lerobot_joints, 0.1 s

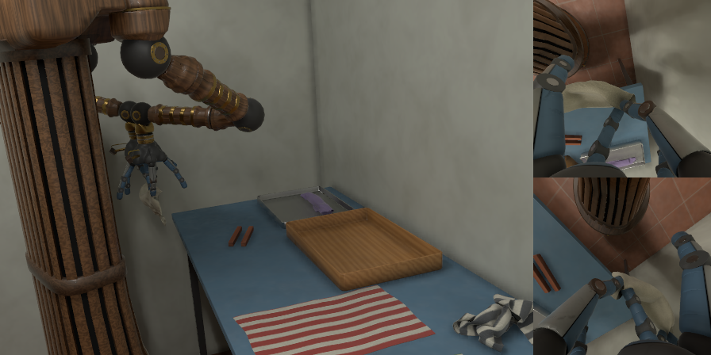R joints -8 61 -98 112 60 -94 48, 272 231 192, -1 0 -100, 29 96 0, 0, tips 0 -9 181, 118 0 176, 0 10 180, -119 0 176. L joints 101 82 -129 144 43 -70 -26, 353 404 188, 17 2 -99, -18 98 -1, 0, tips 0 8 179, 115 0 177, -1 -10 181, -129 0 171. Torso joints 512. Base. Camera -579 -1548 725, 59 76 -26, 77 -63 -8
{"right_j1.pos": -8.3, "right_j2.pos": 60.8, "right_j3.pos": -98.1, "right_j4.pos": 112.4, "right_j5.pos": 60.1, "right_j6.pos": -93.7, "right_j7.pos": 48.4, "right_grip.pos": 0, "right_thumb_x.pos": 0.0, "right_thumb_y.pos": -9.1, "right_thumb_z.pos": 180.7, "right_index_x.pos": 117.7, "right_index_y.pos": -0.1, "right_index_z.pos": 176.0, "right_middle_x.pos": -0.1, "right_middle_y.pos": 10.1, "right_middle_z.pos": 180.5, "right_ring_x.pos": -118.7, "right_ring_y.pos": 0.0, "right_ring_z.pos": 176.0, "left_j1.pos": 100.7, "left_j2.pos": 81.7, "left_j3.pos": -129.5, "left_j4.pos": 143.6, "left_j5.pos": 43.0, "left_j6.pos": -70.3, "left_j7.pos": -26.1, "left_grip.pos": 0, "left_thumb_x.pos": 0.0, "left_thumb_y.pos": 7.7, "left_thumb_z.pos": 179.5, "left_index_x.pos": 115.5, "left_index_y.pos": 0.0, "left_index_z.pos": 177.0, "left_middle_x.pos": -0.6, "left_middle_y.pos": -9.8, "left_middle_z.pos": 180.7, "left_ring_x.pos": -129.1, "left_ring_y.pos": -0.4, "left_ring_z.pos": 171.1, "t1.pos": 512.0, "forward.pos": 0.0, "left.pos": 0.0, "turn_left.pos": 0.0}

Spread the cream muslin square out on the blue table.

{"right_j1.pos": -8.2, "right_j2.pos": 60.7, "right_j3.pos": -98.2, "right_j4.pos": 112.3, "right_j5.pos": 59.9, "right_j6.pos": -93.5, "right_j7.pos": 48.2, "right_grip.pos": 0, "right_thumb_x.pos": 0.0, "right_thumb_y.pos": 0.0, "right_thumb_z.pos": 175.4, "right_index_x.pos": 117.8, "right_index_y.pos": -0.1, "right_index_z.pos": 175.9, "right_middle_x.pos": 0.0, "right_middle_y.pos": -2.2, "right_middle_z.pos": 173.5, "right_ring_x.pos": -118.3, "right_ring_y.pos": 0.0, "right_ring_z.pos": 175.9, "left_j1.pos": 100.4, "left_j2.pos": 81.9, "left_j3.pos": -129.8, "left_j4.pos": 143.5, "left_j5.pos": 42.7, "left_j6.pos": -70.0, "left_j7.pos": -25.7, "left_grip.pos": 0, "left_thumb_x.pos": 0.0, "left_thumb_y.pos": -7.1, "left_thumb_z.pos": 170.4, "left_index_x.pos": 116.2, "left_index_y.pos": 0.0, "left_index_z.pos": 176.9, "left_middle_x.pos": -0.2, "left_middle_y.pos": 13.0, "left_middle_z.pos": 166.7, "left_ring_x.pos": -129.5, "left_ring_y.pos": -0.3, "left_ring_z.pos": 170.7, "t1.pos": 511.4, "forward.pos": 0.1, "left.pos": 0.0, "turn_left.pos": 0.0}
